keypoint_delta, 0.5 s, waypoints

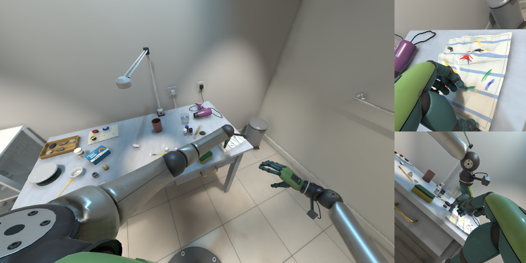R 351 613 326, -48 74 47, -53 -67 52, 96, tips 15 -12 123, 21 106 124, 4 106 125, -13 107 122, -28 104 102. L 186 653 590, -1 100 1, -22 0 -98, 56, tips 15 -11 124, 21 -82 126, 4 -83 125, -12 -84 122, -27 -86 109. Camera 1457, 0 68 73, 100 0 0

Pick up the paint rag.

R499500500i500500500r500500500 L500516502501500495499500505t501501500i500500500m500500500r500500500l500500500
